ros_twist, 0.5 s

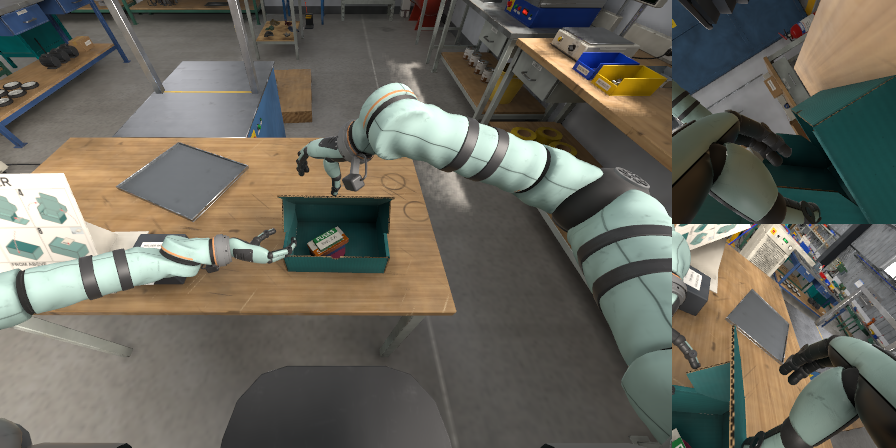R 475 35 1072, 10 14 -99, 58 80 17, 64, tips 13 1 105, 18 78 105, 3 77 106. L 441 128 923, 79 -54 -29, 55 84 -5, 48, tips 13 -9 104, 17 -70 106, 3 -70 105. Base. Head 0 48. Camera 114 1 1406, 61 0 -80, 0 -100 0

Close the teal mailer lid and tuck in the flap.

right_twist: {linear: {x: 0.000, y: 0.000, z: 0.000}, angular: {x: 0.00, y: 0.00, z: 0.00}}
right_gripper: {position: 0.065}
right_thumb: {thumb_x: 0.000, thumb_y: 0.000, thumb_z: 0.000}
right_index: {index_x: 0.000, index_y: 0.000, index_z: 0.000}
right_middle: {middle_x: 0.000, middle_y: 0.000, middle_z: 0.000}
left_twist: {linear: {x: 0.027, y: 0.018, z: -0.031}, angular: {x: -0.05, y: -0.17, z: -0.64}}
left_gripper: {position: 0.048}
left_thumb: {thumb_x: 0.000, thumb_y: 0.000, thumb_z: 0.000}
left_index: {index_x: 0.000, index_y: 0.000, index_z: 0.000}
left_middle: {middle_x: 0.000, middle_y: 0.000, middle_z: 0.000}
cmd_vel: {linear: {x: 0.000, y: 0.000}, angular: {z: 0.000}}
head: {pan: 0.00, tilt: 0.00}
